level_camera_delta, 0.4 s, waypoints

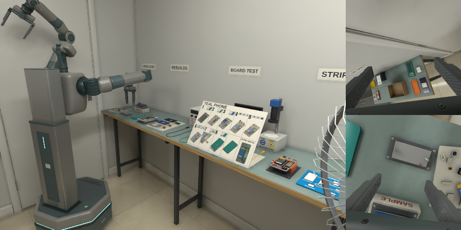R -418 418 2007, 0 100 0, -76 0 64, 92. L -1136 -194 1589, -66 75 5, 69 59 42, 128. Base. Camera 1345, 0 26 97, 100 0 0

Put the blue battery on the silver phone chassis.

R416512607500561500500 L499500500 B500500500
